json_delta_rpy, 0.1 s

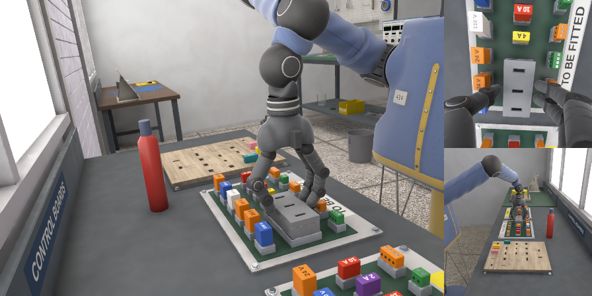R 677 256 1011, -1 0 -100, -100 -6 1, 63, tips 0 -43 176, 15 42 178, -15 42 178. Base. Camera 932 838 1330, -21 -93 -30, -96 25 -11

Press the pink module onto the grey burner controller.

{"arm": {"position": {"x": -2.0, "y": -10.4, "z": 9.0}, "rotation": {"roll": 0.0, "pitch": 0.0, "yaw": -2.8}, "grip": 0.42}}
